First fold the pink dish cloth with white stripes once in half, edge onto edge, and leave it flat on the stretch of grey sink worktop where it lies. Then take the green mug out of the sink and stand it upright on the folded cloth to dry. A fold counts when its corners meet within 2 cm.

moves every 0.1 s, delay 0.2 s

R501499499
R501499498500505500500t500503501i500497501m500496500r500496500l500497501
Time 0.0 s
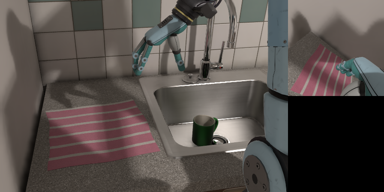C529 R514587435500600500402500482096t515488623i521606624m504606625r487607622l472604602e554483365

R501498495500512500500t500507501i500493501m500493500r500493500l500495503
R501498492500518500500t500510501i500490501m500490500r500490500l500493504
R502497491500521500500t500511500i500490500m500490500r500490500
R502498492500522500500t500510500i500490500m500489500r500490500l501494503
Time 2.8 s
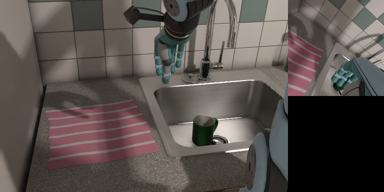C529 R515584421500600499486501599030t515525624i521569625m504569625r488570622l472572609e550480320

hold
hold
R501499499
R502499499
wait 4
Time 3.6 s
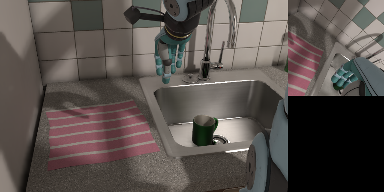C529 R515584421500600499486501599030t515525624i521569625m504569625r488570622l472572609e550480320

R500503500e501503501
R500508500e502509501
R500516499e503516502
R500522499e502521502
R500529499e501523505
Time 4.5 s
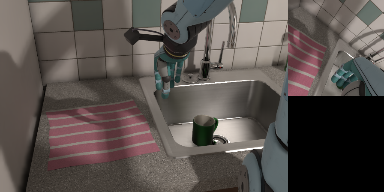C529 R515597421500600499486501599030t515525624i521569625m504569625r488570622l472572609e550490321

R501526500e499526500
R501526500e499526500
R501526499e499526500
R501524499e500526499
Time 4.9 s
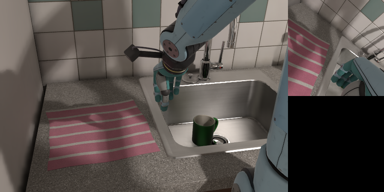C529 R515605421500600499486501599030t515525624i521569625m504569625r488570622l472572609e550497322

R501525499e499526500
R501525500e499526500
R501525500e499526500
R501524500e500526499
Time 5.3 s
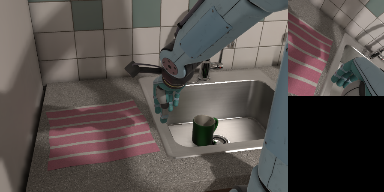C529 R515614420500600499486501599030t515525624i521569625m504569625r488570622l472572609e550506321

R501524499e500526499
R501524499e500526500
R501522500e501525499
R502517500e503525496
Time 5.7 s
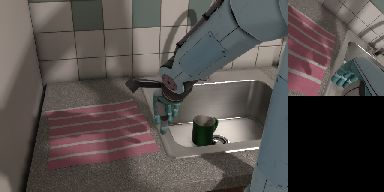C529 R515623421500600499486501599030t515525624i521569625m504569625r488570622l472572609e550515321

R502510500e504517497
Re504509498
hold
hold
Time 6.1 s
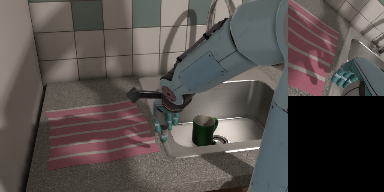C529 R515628421500600499486501599030t515525624i521569625m504569625r488570622l472572609e551523320

hold
R494508499
R487516499
R483523498e488498522
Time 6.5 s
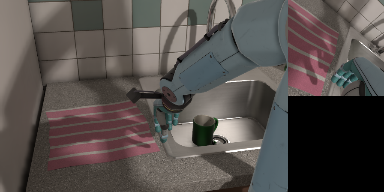C529 R515629421500600499486501599030t515525624i521569625m504569625r488570622l472572609e551524320

R486523499e491498523
R491520499
R495516499
R498510499
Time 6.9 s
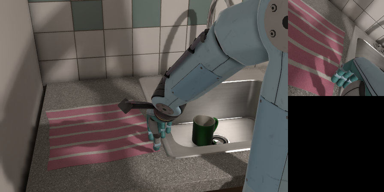C529 R510636420500600499486501599030t515525624i521569625m504569625r488570622l472572609e548523326

hold
R500503498499499500500
R501503499499499500500
Rm500502501
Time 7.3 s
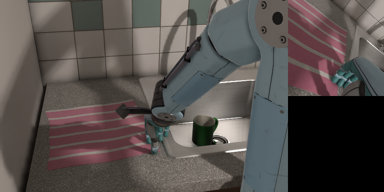C529 R509638420500600500486500599029t514525624i521569625m504568625r488570622l472572609e546523330

R501503499t501499500
Rt501502500i501500501m500500501r500498500l500498500
Rt501505500i501496500m500496500r500495500l500495500
R500503500r500495500
R501504501t500505500i500495500m500496500r500495500l500495500
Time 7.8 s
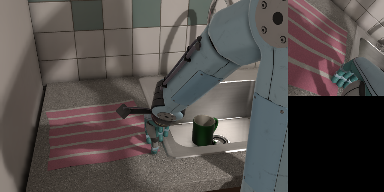C529 R509638421500600500485500599026t515526624i521567625m504567625r488568622l472570609e546523330

R501503501t500505500i500496500m500496500r500495500l500495500e503500508
R501503502i500496501m500496501r500495500l500495500e504500508
Rt500508499i500496500m500496500r500495500l500495500e503500507
R502504502t501509499i500495500m500496500r500495500l500495500
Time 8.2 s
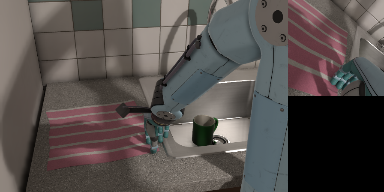C529 R509638421500600499486501599021t514526625i521563625m504562625r488562622l472564609e547523331

R502504502i500495500m500495500r500495500l500495500
Rt501509499i500495500r500495500l500494500
R502504502t501509499i500495500m500496500r500494500l500494500
Rt501509499i500495500m500496500r500494500l501494500
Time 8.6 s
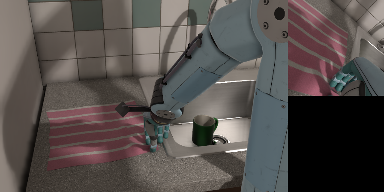C529 R508638422500600499485501599013t514529625i521557625m504556625r488556622l472558609e548523332

R503504502t501509499i500495500m500496500r500494500l501494500
R503504501t501509499i500495499m500496500
Rt501508499i500495499m500496500
Rt501508499m500496500
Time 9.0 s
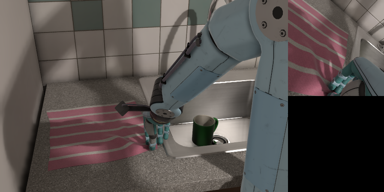C529 R508638423500600499485501599002t514534625i521551626m504551625r487549622l472550610e548523333

R503503499t501505499i500499500m500501500
R504498499t501511497i499496498m500499499
R504492500t502515496i499494498m500497499
R504484502t502516495i499493497m500496499
